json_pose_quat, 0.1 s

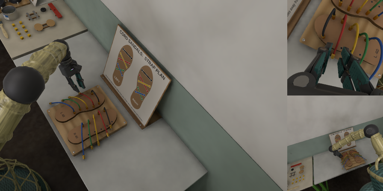R 684 96 96, 9 -42 -90, -98 -21 0, 25. Base. Camera 456 -715 1206, 37 43 -82, 83 -55 8
{"arm": {"position": [0.684, 0.096, 0.096], "rotation": [0.138, 0.759, -0.612, 0.172], "gripper": 0.025}, "base": [0.000, 0.000, 0.000]}

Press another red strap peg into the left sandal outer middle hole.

{"arm": {"position": [0.685, 0.095, 0.096], "rotation": [0.138, 0.759, -0.613, 0.171]}}
